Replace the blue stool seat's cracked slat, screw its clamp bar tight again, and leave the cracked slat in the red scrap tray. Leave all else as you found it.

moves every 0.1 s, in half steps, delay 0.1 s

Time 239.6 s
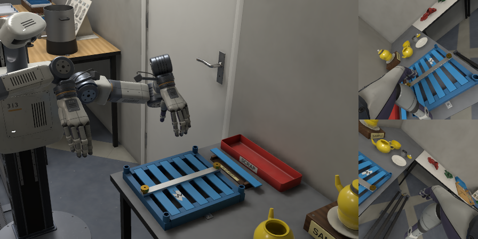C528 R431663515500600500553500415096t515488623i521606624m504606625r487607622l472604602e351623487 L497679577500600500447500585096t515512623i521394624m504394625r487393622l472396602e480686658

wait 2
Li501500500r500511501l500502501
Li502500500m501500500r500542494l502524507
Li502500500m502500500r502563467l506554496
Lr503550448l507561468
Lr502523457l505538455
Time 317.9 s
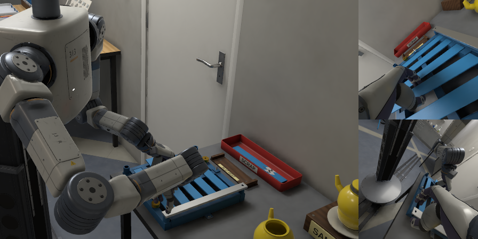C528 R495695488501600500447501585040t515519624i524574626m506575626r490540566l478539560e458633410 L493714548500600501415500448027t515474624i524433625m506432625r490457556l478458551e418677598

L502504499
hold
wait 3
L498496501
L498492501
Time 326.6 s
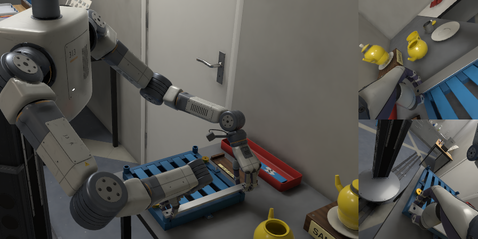C528 R500710497501600500447500585020t515528624i524564626m506564625r490540561l479539555e463641421 L560710534500600500447500585021t515470623i524434625m506434625r490460562l479460556e482655601

R497490505r500500497l500500498 L496486508l500500498
R489482518 L488480520r500499497l500499498
R474482538r500501498l500501498 L476480539
R461486556 L463486555r500499498l500499498
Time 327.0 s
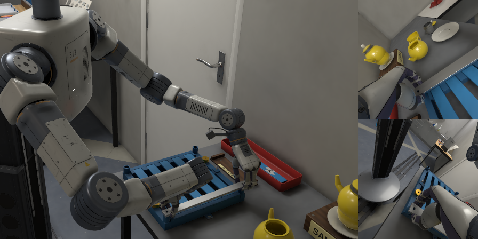C528 R499708498500600500447500585020t515528624i524563626m507564625r491540558l479539553e463640421 L559708536500600500447500585021t516470624i524435625m506435625r490460559l478459553e480654606

R452492570 L455494570
R450496577r499501499l500501499 L450498577
R448502578 L448502578r500499499l500499499
R448502578 L450502577
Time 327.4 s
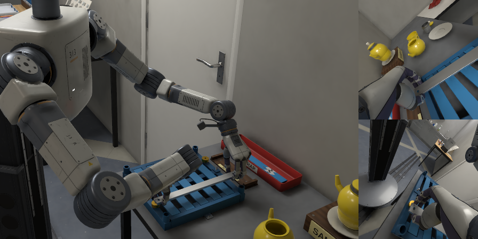C528 R490707512501600500447501585020t515528624i524563626m507564625r490541557l479541551e464644427 L550706550500600500447500585021t516470624i524435625m506435625r490459557l478459552e472654620

R450504574r500502499l500501500e511516541 L451506573
R455506564e510514539 L456508566r499499499
R466510547e506512529 L468510548
R479510528 L482510528
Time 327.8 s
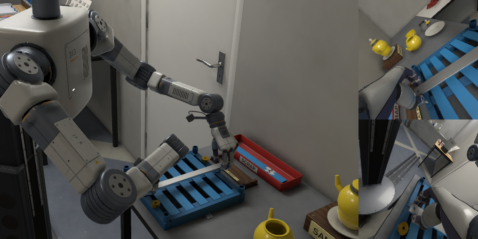C528 R482708525501600499447501585020t515528624i524564626m507564625r490543556l478542551e466647434 L542708563500600500447500585021t516471624i524435625m506435625r490458556l478458551e463651631

R493508511 L493508511
R498504501
hold
hold
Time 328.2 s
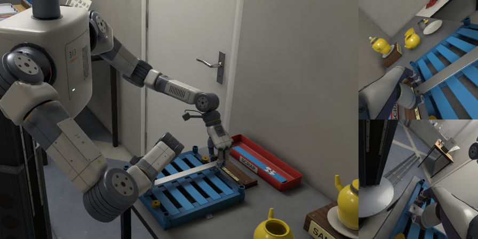C528 R480709528501600500447500585020t515528624i524564626m507564625r490543556l478542551e466647435 L540709565500600500447500585021t516471624i524435625m506435625r490458556l478458551e462651631

hold
R498500501
L498502501
R498502501 L500504503
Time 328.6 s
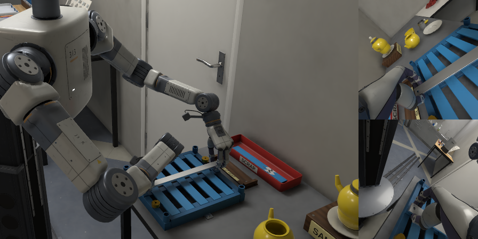C528 R480709528500600500447500585020t515528624i524564626m507564625r490543556l478542551e466648435 L540709565500600500447500585021t516471624i524435625m506435625r490458556l478458551e462651631

R500504500 L500504503
R500508500 L500506500
R499510498 L500510500
R499514498 L500514500
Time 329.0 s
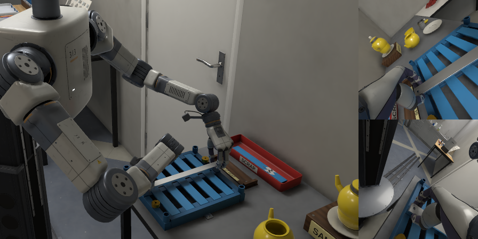C528 R480710528500600500447500585020t515528624i524563626m507564625r490543556l478542551e466648435 L540711566500600500447500585021t516471624i524435625m506435625r490458556l478458551e462651631

R500514500 L500514500
hold
L500504500
hold
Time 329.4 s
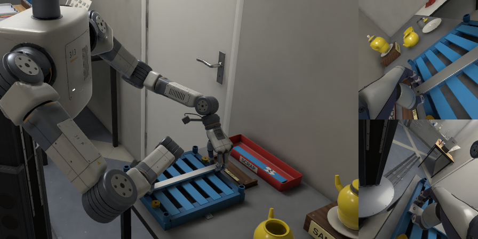C528 R480712528500600500447500585020t515528624i524563626m507564625r490543556l478542551e466649436 L540713566500600500447500585021t516471624i524435625m506435625r490458556l478458551e461652631

hold
R499502498 L500502500
R500504500 L500504500
R500510500 L500508500
R500510500 L500510500
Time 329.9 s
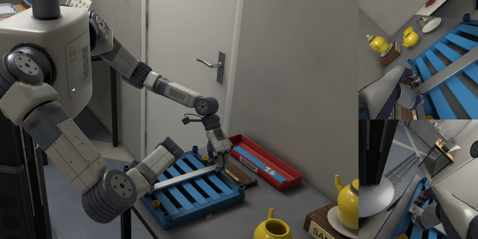C528 R480713528500600500447500585020t515528624i524563626m507564625r490543556l478542551e465649436 L540713566500600500447500585021t516471624i524435625m506435625r490458556l478458551e461652630

R500510500 L500510500
R500506500t502516495i499491497m499493497 L500508500t500486496i498508498m500507497
Rt501506499i500497499m500497499 Lt500495499i499503499m500503499
Rt500499500i500501500m500501500 Lt500501500i500499500m500499500
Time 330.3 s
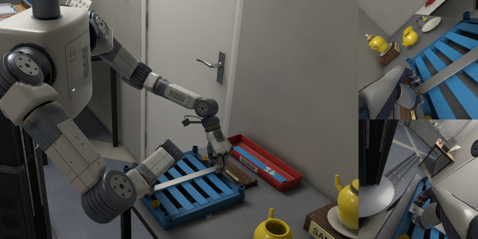C528 R480714528500600500447500585021t515527624i524564626m506564625r490543556l478542551e465650436 L540715566500600500447500585021t515471624i523435625m506435625r490458556l478458551e461653630

Rt500497500i500503500m500503500 Lt500503500i501497500m500497500
Rt500496500i500505500m500505500 Lt500505500i501495500m500495500
Rt500492500i500510500m500509500r500498504l501498502 Lt500507500i500493500m500493500r500500503l501502503
Rt500495500i500507500m500507500r500499504l500499503 Li500495500m500495500r500501504l501503504
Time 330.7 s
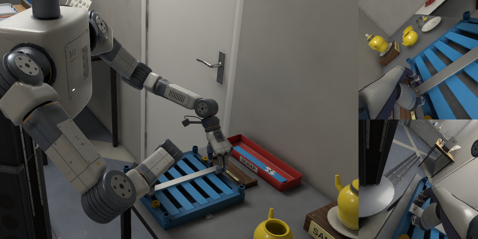C528 R480715528500600500447501585032t515522625i524570626m507570625r490543557l478541552e465650436 L540715566500600500447500585032t515476624i524429625m506429625r490458557l478458552e461653630

Rt500498500r500498507l501498506 Lr500502507l500501503
Rr500500504 Lr500500504l501502503
R500500500r500500503l500500503 Lr500500504l501502503
Rr500500502l500500502 Lr500500502
